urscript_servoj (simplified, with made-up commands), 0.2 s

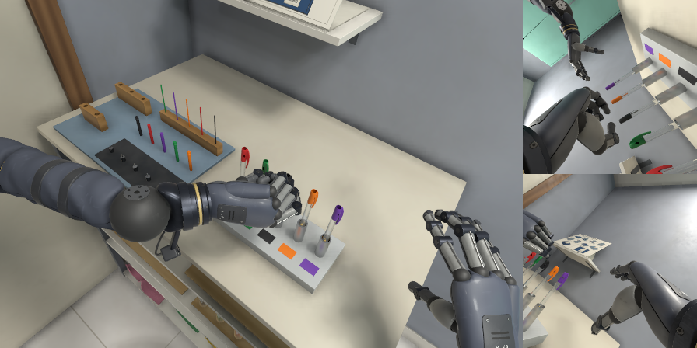R joints 11 61 -39 94 26 38 30, 542 -253 179, 68 60 -42, 31 28 91, 96, tips 15 -12 123, 21 106 124, 4 106 125, -13 107 122, -28 104 102. L joints 31 28 -72 113 -40 -42 -9, 523 -23 178, 99 7 -10, -7 100 -1, 8, tips 17 -30 106, 18 -64 108, 7 -43 74, -10 -40 66, -21 -39 59. Torso joints 815. Base. Camera 214 -182 553, 58 38 -72, 61 -79 8
right: servoj([0.1887, 1.0577, -0.6760, 1.6332, 0.4499, 0.6639, 0.5184])
right: rq_move(0)
right: set_thumb([0.015, -0.012, 0.123])
right: set_index([0.021, 0.106, 0.124])
right: set_middle([0.004, 0.106, 0.125])
right: set_ring([-0.013, 0.107, 0.122])
right: set_little([-0.028, 0.104, 0.102])
left: servoj([0.5343, 0.4886, -1.2630, 1.9787, -0.6991, -0.7366, -0.1549])
left: rq_move(233)
left: set_thumb([0.017, -0.030, 0.106])
left: set_index([0.018, -0.064, 0.108])
left: set_middle([0.007, -0.043, 0.074])
left: set_ring([-0.010, -0.040, 0.066])
left: set_little([-0.021, -0.039, 0.059])
set_torso([0.815])
set_base([0.000, 0.000, 0.0000])

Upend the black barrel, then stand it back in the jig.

left: servoj([0.4632, 0.4681, -1.2441, 1.8900, -0.8274, -0.6648, -0.0731])
left: set_little([-0.022, -0.039, 0.059])
set_base([0.000, 0.000, 0.0001])
